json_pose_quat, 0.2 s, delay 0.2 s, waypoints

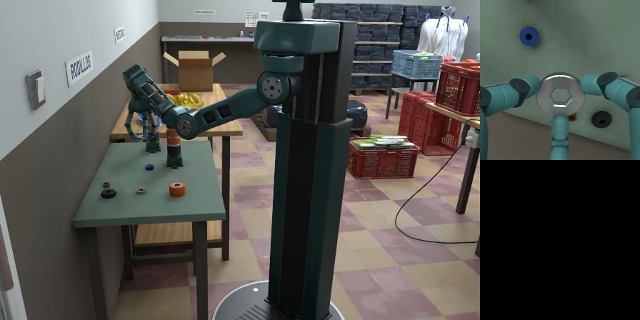R 195 -548 169, 0 1 -100, 70 71 1, 44, tips 0 -30 152, 27 15 152, -26 15 152. Base. Camera 1015 725 636, -68 -64 -36, -69 73 2
{"arm": {"position": [0.195, -0.548, 0.169], "rotation": [0.001, -0.380, -0.925, -0.006], "gripper": 0.044, "thumb": [0.000, -0.030, 0.152], "index": [0.027, 0.015, 0.152], "middle": [-0.026, 0.015, 0.152]}, "base": [0.000, 0.000, 0.000]}

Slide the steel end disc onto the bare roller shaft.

{"arm": {"position": [0.164, -0.554, 0.210], "rotation": [-0.002, -0.406, -0.914, 0.000], "gripper": 0.030, "thumb": [0.000, -0.022, 0.149], "index": [0.016, 0.009, 0.148], "middle": [-0.016, 0.009, 0.148]}}
